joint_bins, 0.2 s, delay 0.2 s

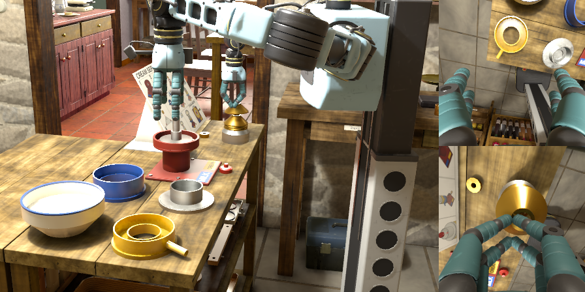R joints 78 111 -95 122 -95 73 9, 293 -472 144, 0 0 -100, -100 -5 0, 0, tips 18 -6 131, 19 8 131, -19 5 130, -19 -5 130. L joints 114 62 -100 106 104 -98 135, 447 272 329, 0 0 -100, 0 -100 0, 112, tips 19 66 131, 19 -66 131, -19 -66 131, -19 66 131. Torso joints 693. Base. Camera 342 1397 631, 0 -94 -33, -100 0 2

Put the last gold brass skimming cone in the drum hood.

124 124 123 125 123 120 130 0 128 128 128 128 128 128 128 128 128 128 128 128 128 128 128 128 128 128 128 255 128 128 128 128 128 128 128 128 128 128 128 128 128 128 128 128
